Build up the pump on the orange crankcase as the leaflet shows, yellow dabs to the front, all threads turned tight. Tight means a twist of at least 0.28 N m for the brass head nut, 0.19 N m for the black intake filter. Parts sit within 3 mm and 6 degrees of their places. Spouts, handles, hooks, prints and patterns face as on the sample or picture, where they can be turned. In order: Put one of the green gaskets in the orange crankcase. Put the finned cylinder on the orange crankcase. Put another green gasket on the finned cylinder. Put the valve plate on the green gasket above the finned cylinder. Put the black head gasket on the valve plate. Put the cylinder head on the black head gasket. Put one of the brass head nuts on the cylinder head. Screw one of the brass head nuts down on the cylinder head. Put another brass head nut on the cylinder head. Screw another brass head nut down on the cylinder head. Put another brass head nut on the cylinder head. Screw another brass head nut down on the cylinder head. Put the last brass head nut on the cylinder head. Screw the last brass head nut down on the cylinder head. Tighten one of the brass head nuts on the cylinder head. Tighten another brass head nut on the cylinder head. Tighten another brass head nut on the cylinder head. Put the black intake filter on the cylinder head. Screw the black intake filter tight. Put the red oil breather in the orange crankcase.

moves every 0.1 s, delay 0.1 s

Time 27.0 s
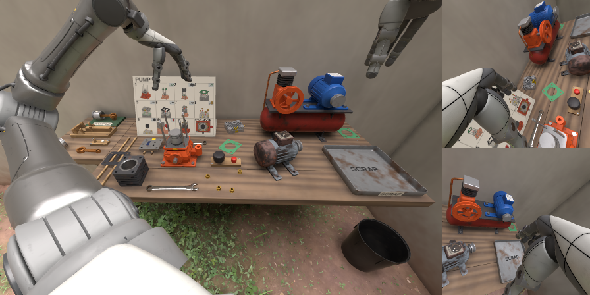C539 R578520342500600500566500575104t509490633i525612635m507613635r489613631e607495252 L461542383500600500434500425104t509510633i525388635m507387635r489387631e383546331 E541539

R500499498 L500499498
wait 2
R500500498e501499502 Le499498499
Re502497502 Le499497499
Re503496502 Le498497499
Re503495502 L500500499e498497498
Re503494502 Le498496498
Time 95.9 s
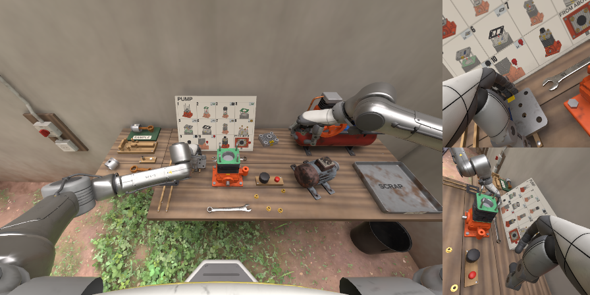C549 R573608353500600500422500562009t517532622i518569624m507547580r489543571e648556269 L469672376510599500499500400087t510501634i525399635m507397636r489398631e392608298 E500549

Lt501495500i500501500m500505500r500505500
Lt500501500m500505500r500501500
Lt500494501i500504501m500501500r500501500
Lt501482501i500511501m500503500r500502500
Lt502470498i499516500m500506499r500504500
Lt502468497i499517499m500508499r500505500
Lt501469497m500509499
Lt501470498i499518500r500506500
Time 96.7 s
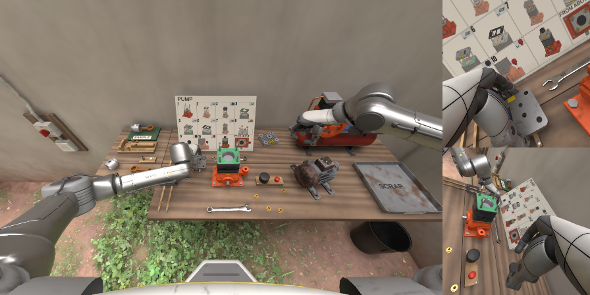C549 R573608353500600500422500562009t517532622i518569624m507547580r489543571e648556269 L469672376510599500499500400078t511496634i525402635m507401635r489401631e392608298 E500549

L500495499t501470498
L500490499500501500500t501470497i499517500e498492505
L499483500500506500500t501470498
L499477500501514500500t501470498
L499471499501523500500t501470498
L499465500500530500500t501470498m499508500
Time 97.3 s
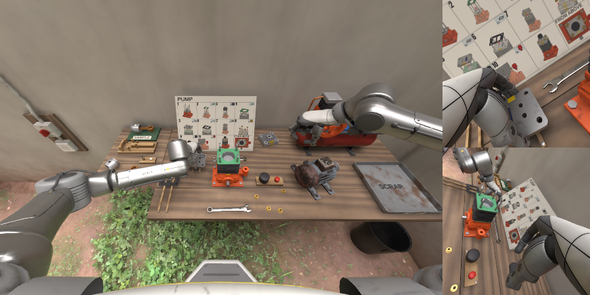C549 R573609353500600500422500562009t517532622i518569624m507547580r489543571e648556269 L469667376510600499490500400078t511496634i525402635m507401635r489401631e389604299 E500549

L499460500500535500500t501470498
L500458500500537500500t501469498e484435524
L501458499499538499500t501469497e491429526
L501458500499538500500t501469497m500508499e501426528
L501458500500538500500t501470497
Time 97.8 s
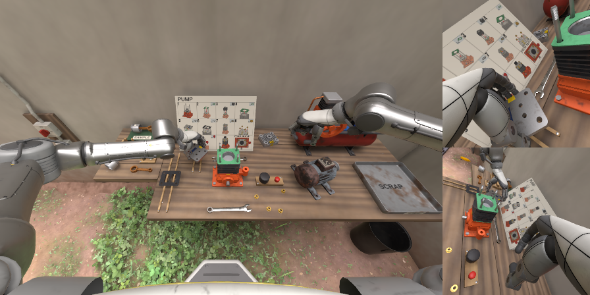C549 R573609353500600500422500562009t517532622i518569624m507547580r489543571e648556269 L469650375507600493436499423078t511496634i525402635m506401636r489401631e380577308 E500549

L502458500500537500500t501470497
L505457498500537500500t501470497
L508457495499538499500t501470498
L511458493499539499500t501470498
L513461492499539499500t501470498
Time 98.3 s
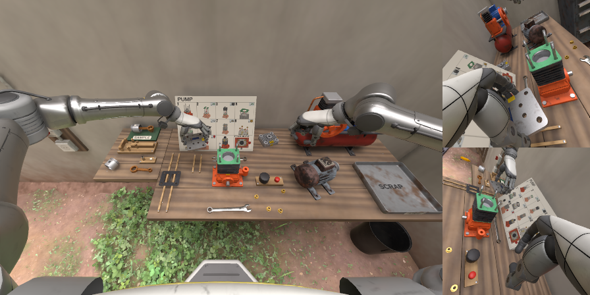C549 R573609353500600500422500562009t517532622i518569624m507547580r489543571e648556269 L470631375502600491402500479078t511496634i525402635m507401635r489401631e385554317 E500549

L517462490499538500500t501469498
L520465488499538501500t500469498e541493523
L525471485500538501500t500469498e544494522
L529478483500538500500t500469497e548496521
L532485481499538500500t500469497e551498519
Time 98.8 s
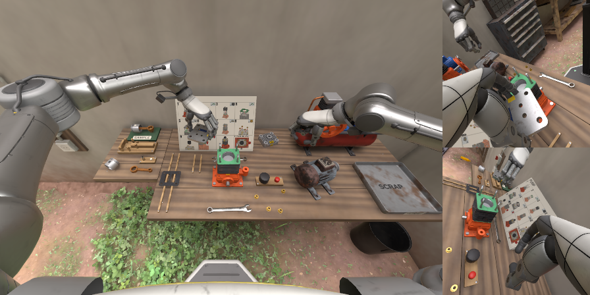C549 R573609353500600500422500562009t517532622i518569624m507547580r489543571e648556268 L479614370496600491410500544078t511496634i525402635m507401635r489401631e400552326 E500549

L533490481499538500500t500469497e556499518
L533495480500538501500t500470498e557501515
L534497479500538501500t500470498e557501511
L532501479500537500500t500470497e556504508
L529503481500535500500t500469497e551505504
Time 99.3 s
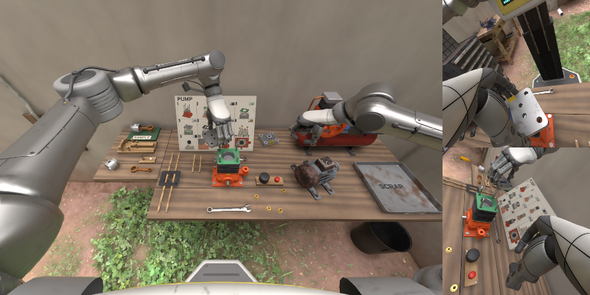C549 R573608353500600500422500562009t517532622i518569624m507547580r489543571e648556268 L495611361491599496457500590078t511496634i525402635m507401635r489401631e425551334 E500549

L522507485500529500500t500470497e544503502
L513509491500520500500t500470498e533495501
L505507496501511500500t500470498e519494500
Lt500470498e509497500
Lt500470498
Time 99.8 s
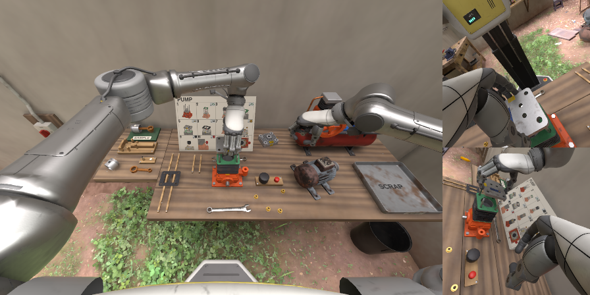C549 R573609353500600500422500562009t517532622i518569624m507547580r489543571e647557269 L505616356490599500500500600078t511496634i525402635m507401635r489401631e442551335 E500549

L498497498500500500500t500469498
L499498498t500469497
Lt500469497
L499500498t499470497
L499503498t499470497
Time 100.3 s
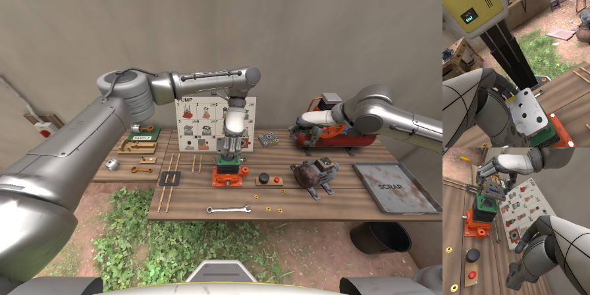C549 R573610353500600500422500562009t517532622i518569624m507547580r489543571e648557269 L505617356490599500501500600078t511496634i525402635m507401635r489401631e443552335 E500549

L499506497t499470498
L499505498t499470498
L499504498t499470498
L499503498t499470497
L499503498t499469497
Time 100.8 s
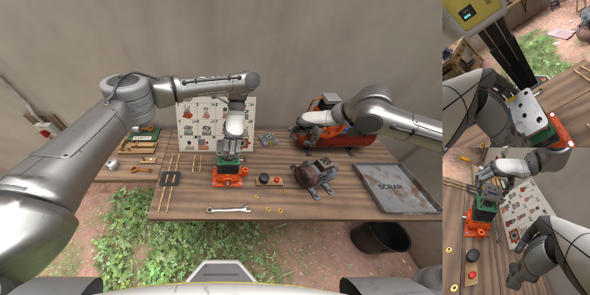C549 R573610353500600500422500562009t517532622i518569624m507547580r489543571e648557269 L505620355490599500501500600078t511496634i525402635m507401635r489401631e443554335 E500549

L499503499t499470497
L499502499t499470498m500508500
Lt499470498
Lt499470498
Lt499470497
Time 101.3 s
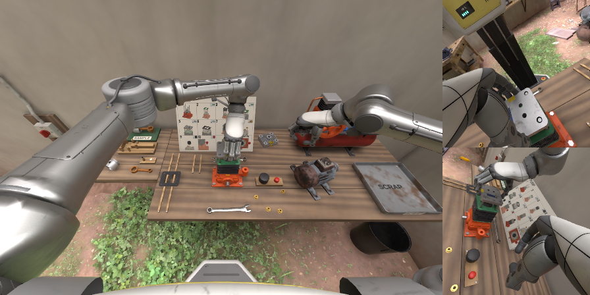C549 R573610353500600500422500562009t517532622i518569624m507547580r489543571e648557269 L505622355490599500501500600078t511496634i525402635m507401636r489401631e443555335 E500549

Lt499470497
Lt499470497
Lt499470497
L499497498t499470497
Lt499470497
Lt498470497
Lt498470497
Lt498470497
L499499498500500499500t498470497
L498505498t498470497
L498512499t498470497
L498517499t498470497
L499518499500500499500t498470497
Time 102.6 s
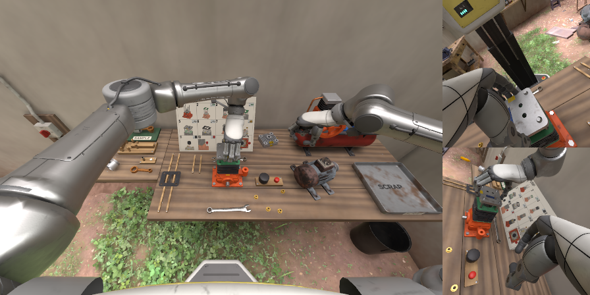C549 R573610353500600500422500562009t517532622i518569624m507547580r489543571e648557269 L505625355490600500501500600078t511496634i525402635m507401636r489401631e443557334 E500549

L499514498t498470497
L499508498t498470497e507506500
L499502498500500500500t498470497e507501500
Lt498470497e505499500
Lt498470497
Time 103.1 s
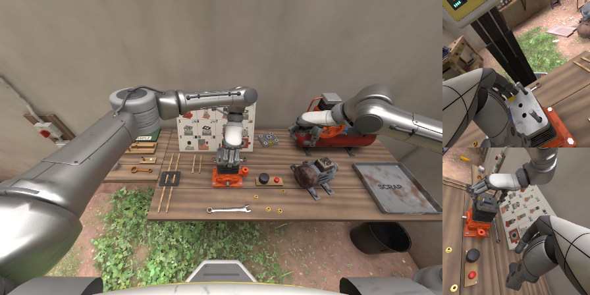C549 R573610353500600500422500562009t517532622i518569624m507547580r489543571e648557269 L505633355491600499501501600078t511496634i525402635m507401636r489401631e445562334 E500549

L499498499t498470497m501508499
Lt498470497
L499499499t498477499i499513500m500506499r500504501
Lt499492500i500504500m499502500r500501500
Lt500501500i500499500m499500500r500499500
Lm500499500
L499497498i500499500m500499500r500499500
L499489498t500500501i500499500m500499500r500499500
